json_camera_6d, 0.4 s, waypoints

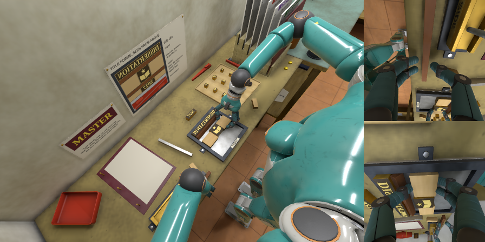R 204 1 817, -10 71 69, 77 50 -40, 43, tips 0 -30 145, 12 30 146, -12 30 146. L 79 253 673, 22 37 90, -78 -49 39, 23, tips 0 21 145, 12 -20 146, -12 -20 146. Base. Camera 740, -8 -52 -85
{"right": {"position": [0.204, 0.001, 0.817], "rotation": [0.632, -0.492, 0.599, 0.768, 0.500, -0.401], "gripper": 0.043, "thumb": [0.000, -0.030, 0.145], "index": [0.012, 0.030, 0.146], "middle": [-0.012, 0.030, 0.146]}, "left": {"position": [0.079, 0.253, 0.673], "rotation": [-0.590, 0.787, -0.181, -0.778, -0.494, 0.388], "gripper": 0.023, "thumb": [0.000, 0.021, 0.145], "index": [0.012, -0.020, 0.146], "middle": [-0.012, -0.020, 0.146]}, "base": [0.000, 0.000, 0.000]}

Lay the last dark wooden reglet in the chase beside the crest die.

{"right": {"position": [0.204, 0.002, 0.818], "rotation": [0.635, -0.487, 0.600, 0.765, 0.506, -0.399], "gripper": 0.029, "thumb": [0.000, -0.005, 0.136], "index": [0.012, 0.010, 0.140], "middle": [-0.012, 0.009, 0.140]}, "left": {"position": [0.079, 0.258, 0.682], "rotation": [-0.592, 0.785, -0.180, -0.777, -0.498, 0.386], "gripper": 0.024, "thumb": [0.000, 0.021, 0.145], "index": [0.012, -0.020, 0.147], "middle": [-0.012, -0.020, 0.147]}, "base": [0.000, 0.000, 0.000]}
